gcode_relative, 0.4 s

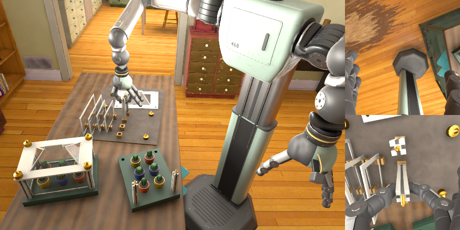R 411 -433 143, 0 0 -100, -71 70 0, 10, tips 0 -15 144, 23 86 142, 0 13 146, -23 86 142. L 448 382 378, -1 0 -100, 40 -92 0, 126, tips 0 76 145, 23 -74 147, 0 -74 147, -23 -74 147. Base. Camera 931 440 847, -56 -56 -61, -74 67 6

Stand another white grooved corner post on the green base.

T1 G91 G1 X33.6 Y49.1 Z28.7 A0.2 B0.0 C5.0 S0.0
T1 M100 (index) 0.0 -4.4 1.7
T1 M100 (ring) 0.0 3.3 -3.0
